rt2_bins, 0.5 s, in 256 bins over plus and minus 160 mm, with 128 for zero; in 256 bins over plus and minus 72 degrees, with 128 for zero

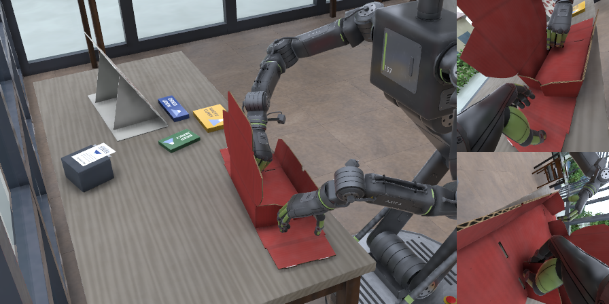R 524 -93 19, 49 1 -87, -9 100 -4, 0, tips 19 31 121, 21 45 124, 5 38 121, -12 47 122, -28 88 110. L 513 210 47, 0 -11 -99, -67 74 -8, 65, tips 15 -9 125, 24 -93 125, 4 -84 125, -12 -85 122, -27 -87 109. Base. Camera 1036 1167 975, -28 -80 -54, -93 37 -7

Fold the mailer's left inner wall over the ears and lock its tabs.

0 128 128 128 128 128 128 255 128 128 128 128 128 128 128 128 128 128 128 128 128 128 128 131 152 133 136 127 128 94 128 128 128 127 131 128 128 128 128 128 128 128 128 128 128 128 128 128
